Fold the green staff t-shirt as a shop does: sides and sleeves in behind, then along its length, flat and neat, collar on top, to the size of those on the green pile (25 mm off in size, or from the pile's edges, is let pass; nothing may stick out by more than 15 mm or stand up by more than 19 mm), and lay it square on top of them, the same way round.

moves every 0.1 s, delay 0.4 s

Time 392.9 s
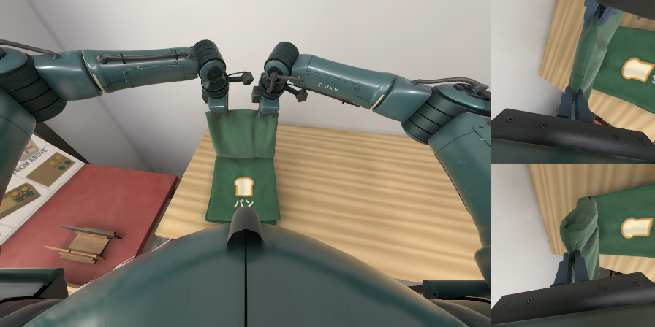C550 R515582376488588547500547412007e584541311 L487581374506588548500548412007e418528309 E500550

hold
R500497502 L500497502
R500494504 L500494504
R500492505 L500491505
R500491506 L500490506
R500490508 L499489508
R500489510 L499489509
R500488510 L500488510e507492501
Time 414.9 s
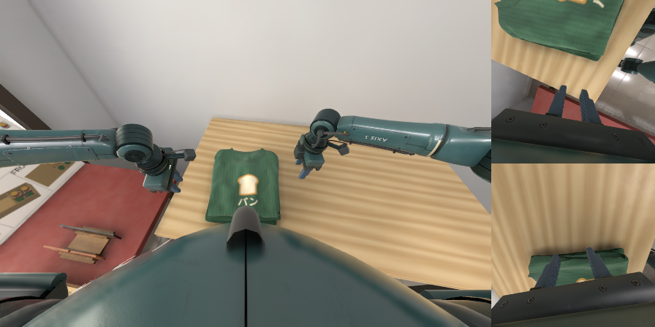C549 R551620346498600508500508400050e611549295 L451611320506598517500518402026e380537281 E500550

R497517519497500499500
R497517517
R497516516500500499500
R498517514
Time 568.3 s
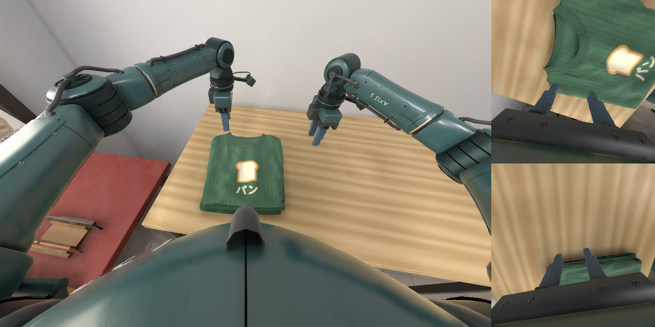C550 R560595358500600499500499400040e604554299 L488590371501600501500501400057e437539314 E500550

hold
hold
hold
R500499498500500500503 L497500496
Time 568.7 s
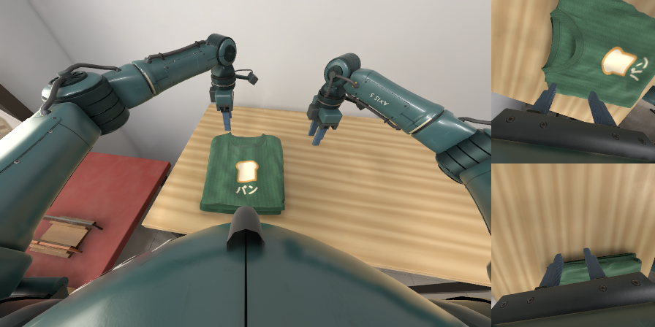C550 R560595358500600499500499400040e604554299 L489588370501600501500501400060e436538314 E500550

R500498495500500500507 L495499492500500500504
R500497493e503500498 L492499488e483497498
R500496491500500500506e505501496 L490498485499500500504
R501495490 L488498483
R501495489500500500506 L487498481500500500504
R501494488e508494495 L486498479
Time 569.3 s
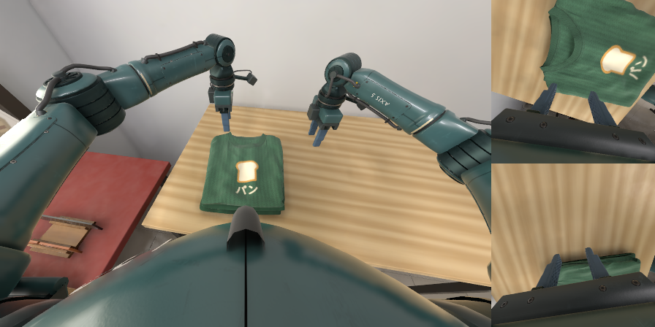C550 R560594357500600500500500400047e604554299 L488588368501600501500501400064e434538314 E500550

R500494487500500500507e510490494 L485497477499500500505
R501494486e509493494 L484497476499500500500
R501494485500500500508e508495494 L483497475500500500505
R500493485e508498493 L483497474
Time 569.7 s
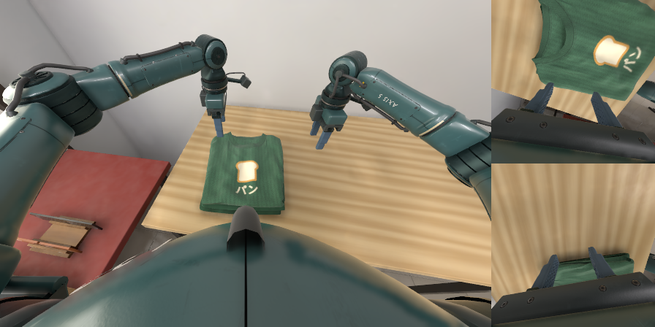C550 R560592353500600500500500400059e607554297 L483587360501600501500501400072e424537312 E500550

R500493485500500500507e507497494 L483496473499500500505
R501493485e507494494 L483496474
R501493485499500500507e509489493 L483497474499500500504
R501494485 L484497475
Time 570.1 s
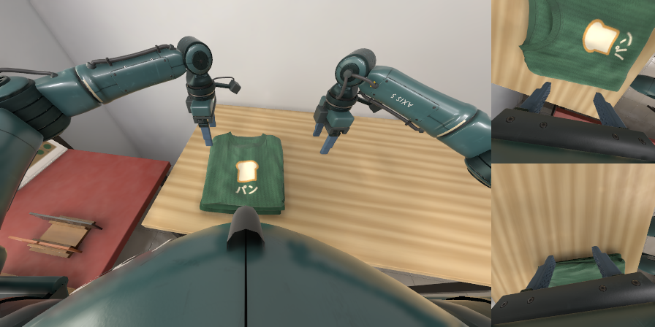C550 R560589346501600500500500400074e611551294 L475586350501600501500501400082e412537307 E500550

R501494486500500500505 L484497476500500500504
R500494488500500500500 L486497479
R500494489500500500504 L487498480499500500503
R501495490 L488498482
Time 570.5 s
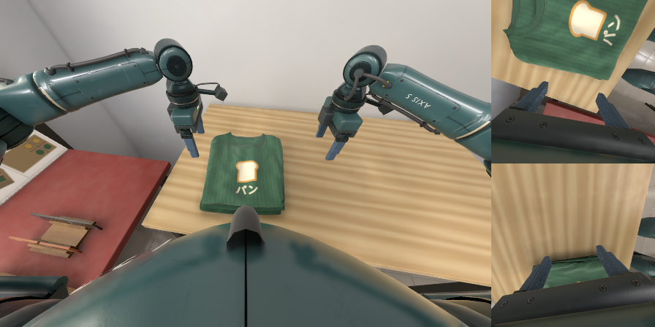C549 R560586340501600500500500400088e615548291 L468584338501600501500501400091e401537301 E500550

R501496491499500500503 L490498485
R500497492 L492498488
R500498495500500500500 L493499490
R500499497
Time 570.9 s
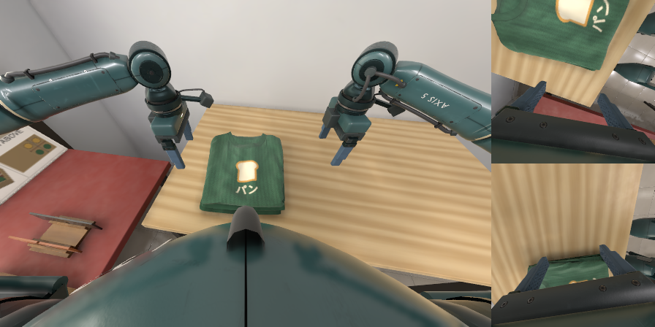C549 R561583334501600500500500400097e617546288 L461583328501600501500501400098e392537295 E500550

R500499499 L499500498
L500500500
hold
hold
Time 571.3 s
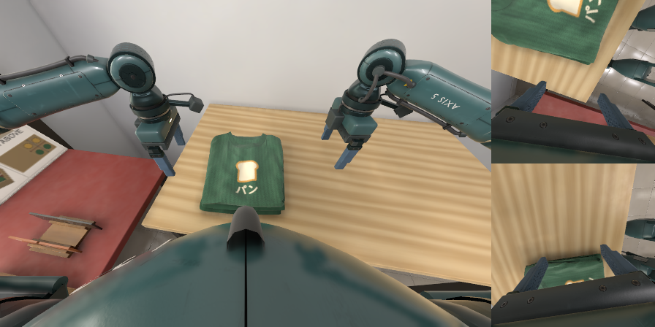C550 R561582331501600500500500400100e618546287 L457582323501600500500500400098e388537290 E500550

hold
hold
hold
hold
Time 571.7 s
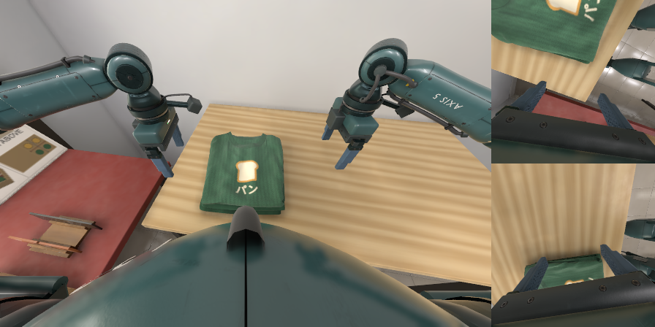C550 R561582330501600500500500400100e619546287 L457582322501600500500500400098e388537290 E500550

hold
hold
hold
hold
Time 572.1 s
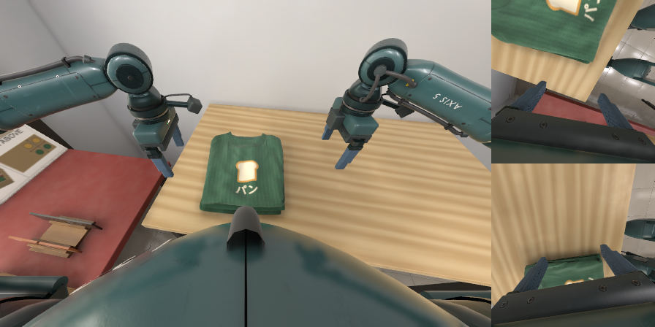C550 R561582330501600500500500400100e618546287 L457582322501600500500500400098e388537290 E500550

hold
hold
hold
hold
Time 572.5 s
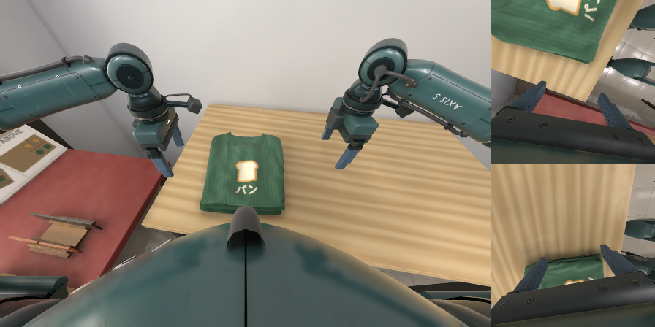C550 R561582330501600500500500400100e618546287 L457582322501600500500500400098e388537290 E500550

done
